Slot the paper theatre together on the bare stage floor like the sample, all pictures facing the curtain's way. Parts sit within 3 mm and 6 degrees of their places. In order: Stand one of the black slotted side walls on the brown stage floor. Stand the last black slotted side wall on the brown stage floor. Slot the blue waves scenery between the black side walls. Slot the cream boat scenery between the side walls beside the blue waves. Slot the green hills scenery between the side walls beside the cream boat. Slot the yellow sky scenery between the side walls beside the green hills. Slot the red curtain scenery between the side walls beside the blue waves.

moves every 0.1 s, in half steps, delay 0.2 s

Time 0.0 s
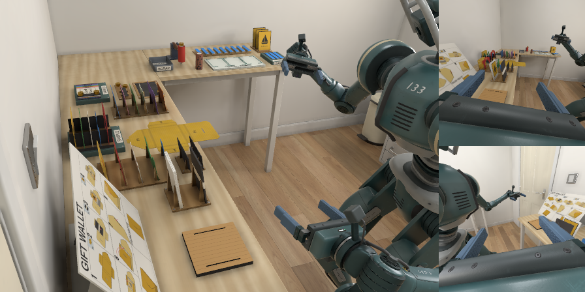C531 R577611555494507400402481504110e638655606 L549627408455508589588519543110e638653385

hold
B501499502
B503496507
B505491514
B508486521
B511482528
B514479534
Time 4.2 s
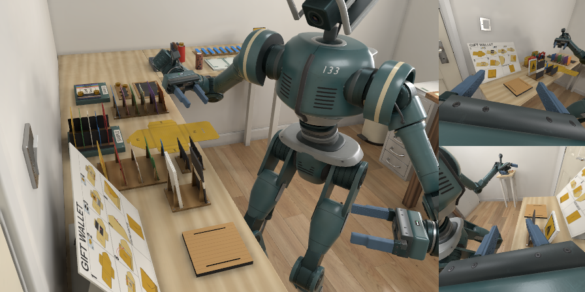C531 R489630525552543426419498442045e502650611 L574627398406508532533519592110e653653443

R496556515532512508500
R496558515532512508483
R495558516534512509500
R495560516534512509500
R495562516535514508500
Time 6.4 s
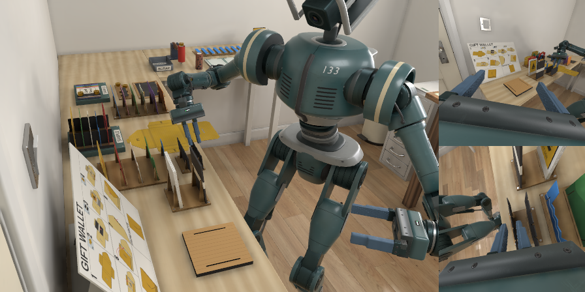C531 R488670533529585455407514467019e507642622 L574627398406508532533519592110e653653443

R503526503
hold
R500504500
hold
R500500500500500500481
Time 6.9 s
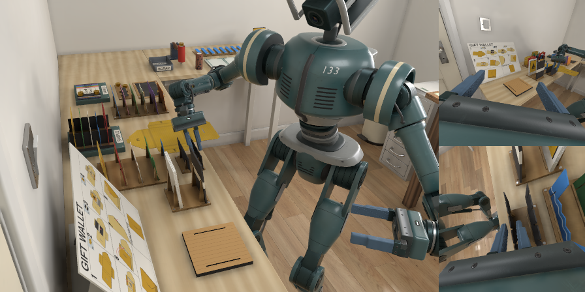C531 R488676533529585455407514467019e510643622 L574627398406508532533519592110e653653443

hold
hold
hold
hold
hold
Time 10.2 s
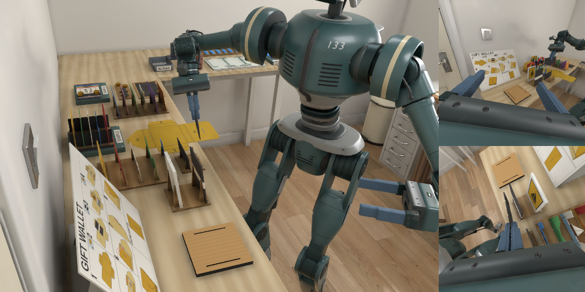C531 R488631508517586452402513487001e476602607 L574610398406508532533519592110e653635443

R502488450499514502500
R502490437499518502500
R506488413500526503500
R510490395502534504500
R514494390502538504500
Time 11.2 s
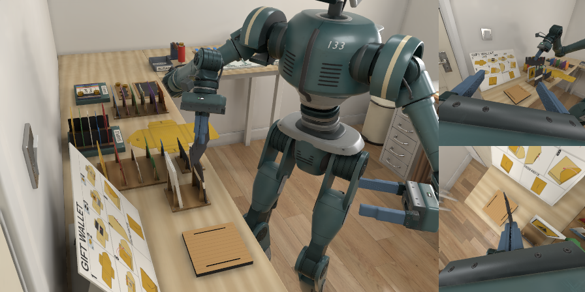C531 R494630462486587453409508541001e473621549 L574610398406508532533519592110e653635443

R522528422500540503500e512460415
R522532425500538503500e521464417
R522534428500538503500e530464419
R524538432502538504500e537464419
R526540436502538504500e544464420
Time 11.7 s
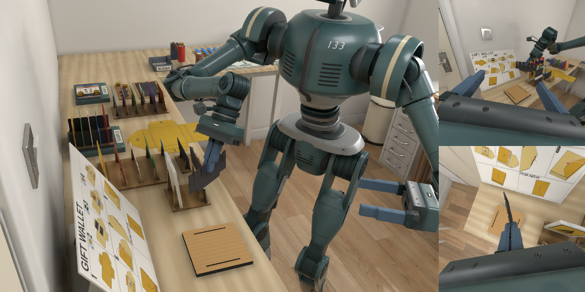C531 R499637444469587461427504568001e477611525 L574610398406508532533519592110e653635443

R528544437502540501500e551464421
R528548437502540501500e563472425
R525558440500536503500
R524574448500532503500
R520586460502526501500
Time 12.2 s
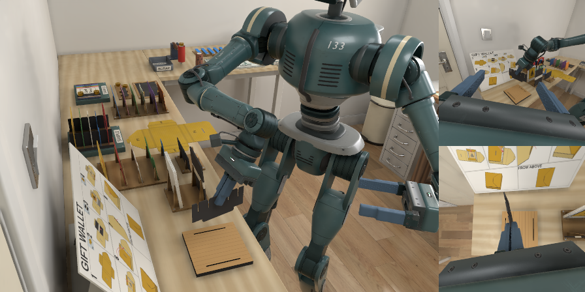C531 R507651426454586478457501590001e493604505 L574610398406508532533519592110e653635443

R514590473500518500500e565518470
R509580486500510500500e544514484
R505560494
R503538500
hold
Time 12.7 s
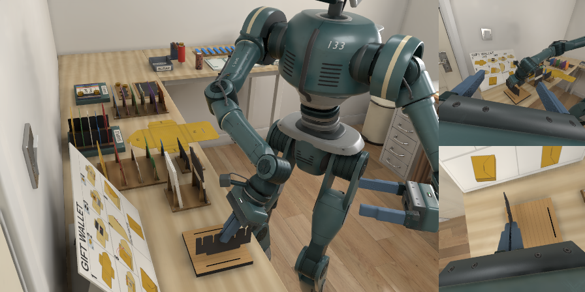C531 R509670420451586484469500595001e509609498 L574610398406508532533519592110e653635443

hold
R498500499
hold
hold
hold
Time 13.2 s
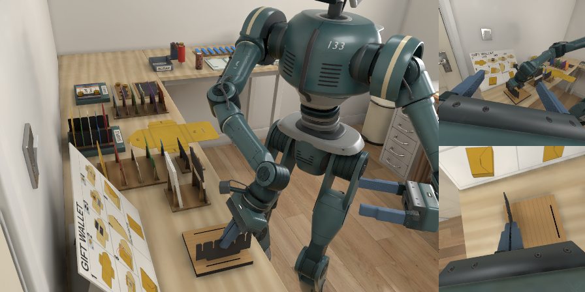C531 R509671420451586484468500595001e509610498 L574610398406508532533519592110e653635443

hold
R501508496499502502500
R501514493
hold
hold
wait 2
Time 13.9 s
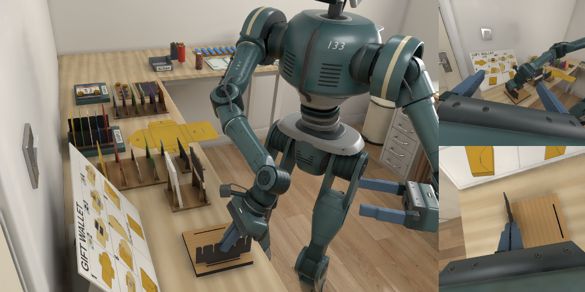C531 R509673419450585484469500595001e511610497 L574610398406508532533519592110e653635443

R500502500
R500504500
R501506498
R501506498
R500506500
R500508500
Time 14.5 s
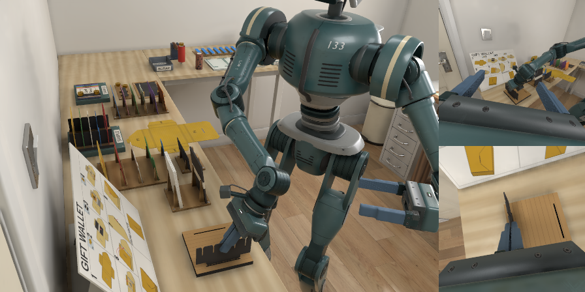C531 R509674419450585484469500595001e512611497 L574610398406508532533519592110e653635443

R500510500
R502512501
R500512500
R498512499
R500508500
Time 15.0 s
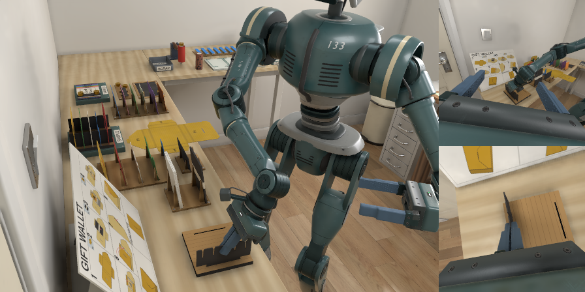C531 R509676419450585484469500595001e513612497 L574610398406508532533519592110e653635443

hold
hold
hold
R500500500500500500512
hold
hold
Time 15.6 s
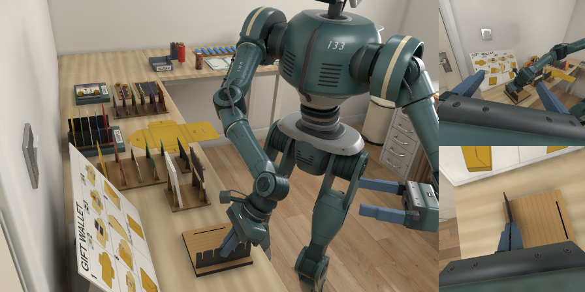C531 R509677419450585484469500595001e513612497 L574610398406508532533519592110e653635443

hold
hold
hold
R500480500
R499458502
R492432507500496500500
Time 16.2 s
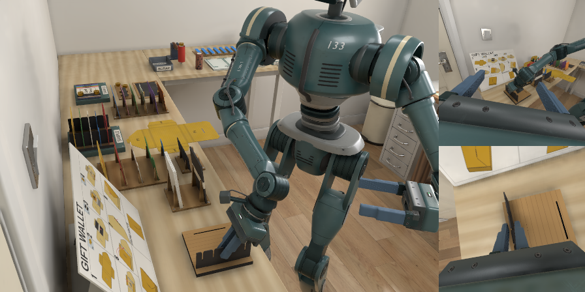C531 R510674419450585484469500595013e513612497 L574610398406508532533519592110e653635443

R483418515500492500500
R466414532498484499500
R453420549500476497506
R440432565500468497500
R438444571500464497500
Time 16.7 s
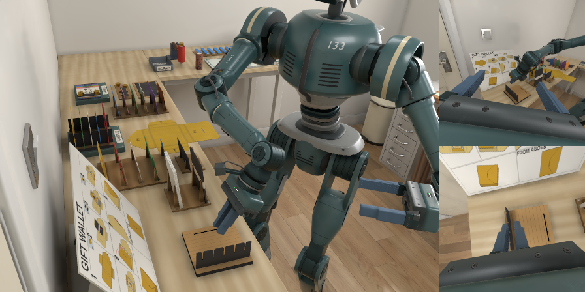C531 R503656426453585478459501591017e494604504 L574610398406508532533519592110e653635443

R437452575500462497500
R438458576501462496500
R443464580501462496500
R446468582498462496500
R452474585498460496500
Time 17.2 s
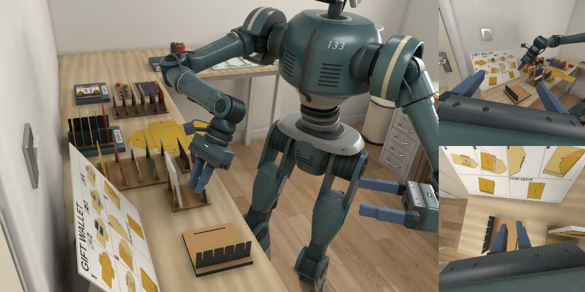C531 R486642447467586462428504570019e469598531 L574610398406508532533519592110e653635443

R457480588500460497500
R463488591501460496500
R467492592499462494500
R471498593498462496500
R477504595498460496500
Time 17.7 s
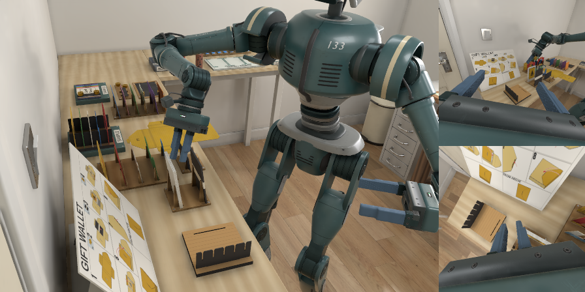C531 R477638469484587453410507543019e461593566 L574610398406508532533519592110e653635443

R484510595500460497500
R488516598500460497500
R494524603500460497500
R498528604498462496500
R502534605499460494500
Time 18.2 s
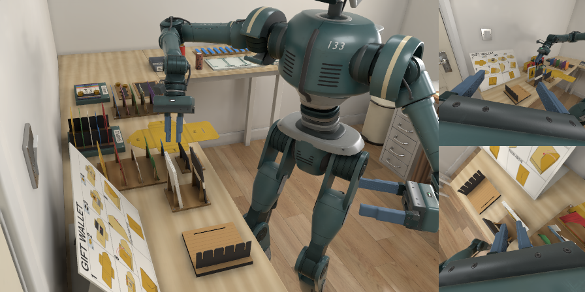C531 R473641495504586449401510509019e467588597 L574610398406508532533519592110e653635443

R505540605499460494500
R509550600500464497500
R513558593498466499500
R513566573498472499500
R511570553500480497500
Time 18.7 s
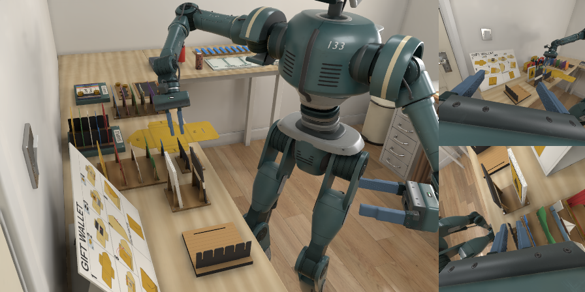C531 R475653521523585453404513476019e478580615 L574610398406508532533519592110e653635443

R509560533501488498500
R507546516500494500500
R503524505
hold
R500500500
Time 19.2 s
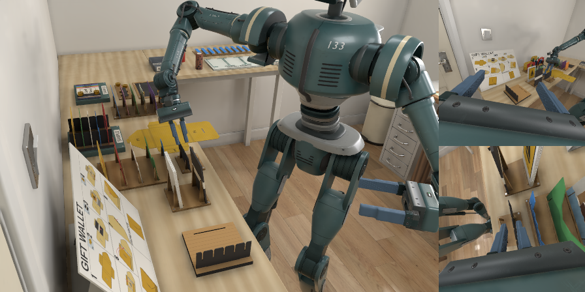C531 R477666529529585455407514466019e478580615 L574610398406508532533519592110e653635443

hold
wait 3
R501512498
R503524500500502500500
R503532503
R503530503
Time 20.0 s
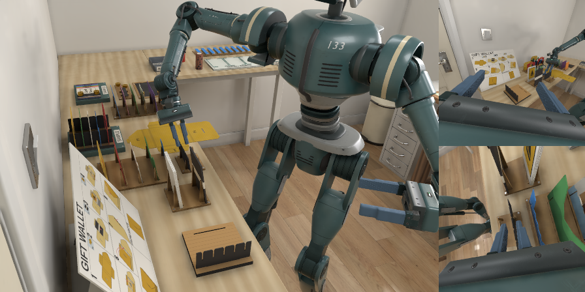C531 R477669529529585455407514467019e478581614 L574610398406508532533519592110e653635443

R504530501
R504526501
hold
R500504500
hold
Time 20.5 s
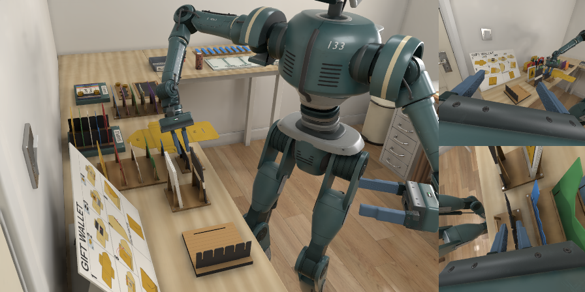C531 R478675529529585455407514467019e476583612 L574610398406508532533519592110e653635443

R500500500500500500481
hold
hold
hold
hold
hold
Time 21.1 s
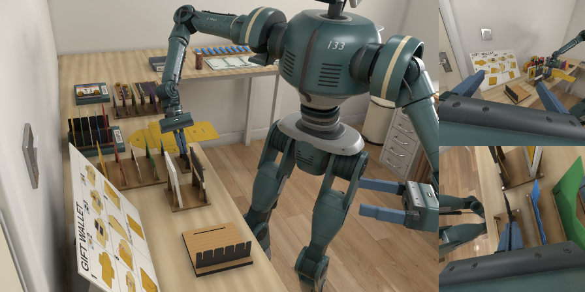C531 R478675529528585455407514467001e476583612 L574610398406508532533519592110e653635443

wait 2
R497482500
R494462498
R491436495
R488416493500502500500
R490402484500508500500
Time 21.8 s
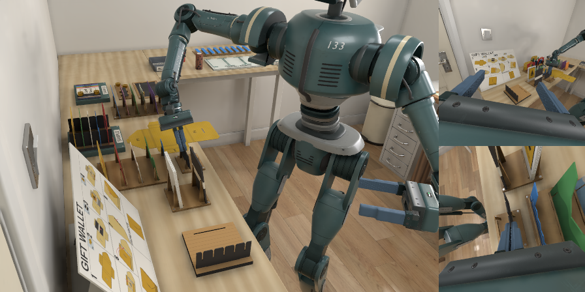C531 R477670529528585455407514467001e478581614 L574610398406508532533519592110e653635443

R495400475500516500500e519488521
R500410462500526503500e512498510
R505426453502532504500
R510446449503536503500
R512458448502538501500
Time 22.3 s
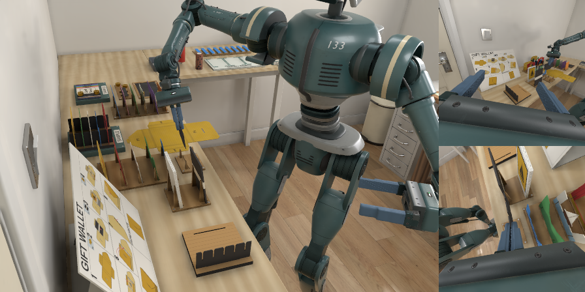C531 R476646523520585452403513481001e482577619 L574610398406508532533519592110e653635443

R513468449500538503500
R516472449500538503500
R514474447500540503500
R514476447502540504500
R516478446502538504500
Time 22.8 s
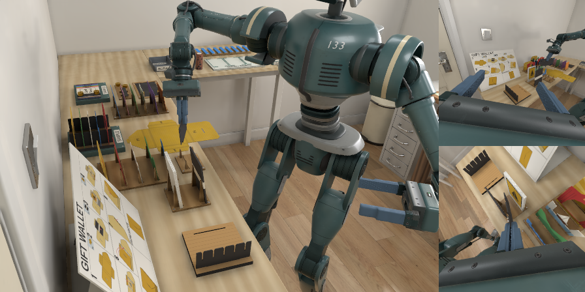C531 R479636509501586449401510514001e475581610 L574610398406508532533519592110e653635443

R517482444502538501500
R518486443502540501500
R517490441502540504500
R518494440502538504500e471522374
R520498437502538504500
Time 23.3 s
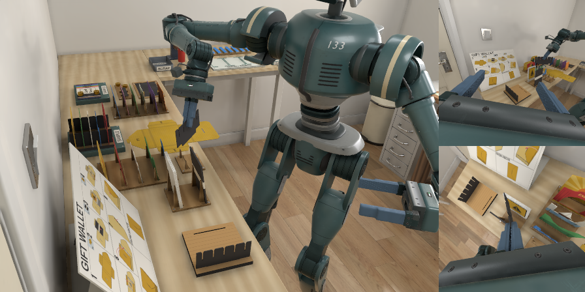C531 R483631495482587454412507547001e463590586 L574610398406508532533519592110e653635443

R522504435502538504500
R524512432500538503500
R526520426500538503500
R529528423502538501500
R531540420503536503500e540522378
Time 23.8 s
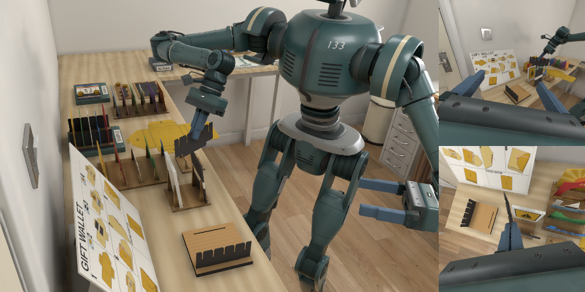C531 R489632477465587464433504574001e462596551 L574610398406508532533519592110e653635443

R533552418502534504500e543502386
R530560421500528503500e548506403
R527566429500524503500e553522419
R524580442500520500500
R518586455500516500500
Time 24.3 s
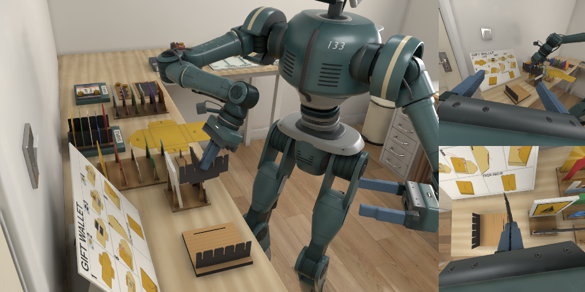C531 R497646455453586480461500592001e474600523 L574610398406508532533519592110e653635443

R512588469500510500500
R508582481499506502500
R505566491
R503544497
R500524500
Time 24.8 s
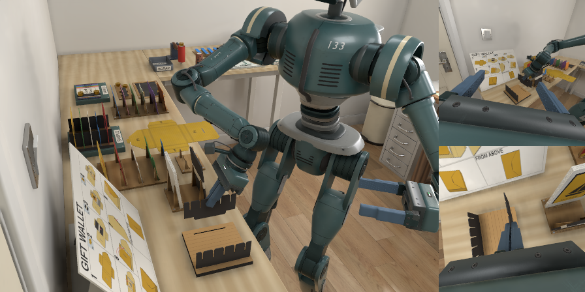C531 R500666447450585485470500595001e484610516 L574610398406508532533519592110e653635443

R500508500
hold
hold
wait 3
R498510499
R497516497499500502500
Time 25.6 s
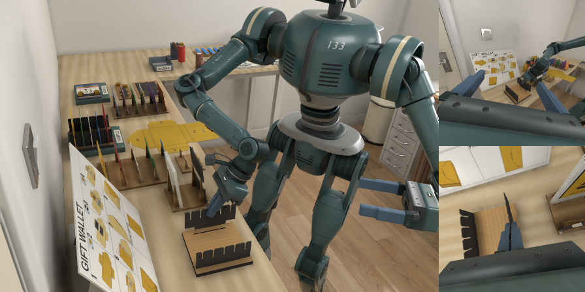C531 R500670447451585484470500595001e485612516 L574610398406508532533519592110e653635443

R498514499
hold
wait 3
R501502498
R501504498
R500506500
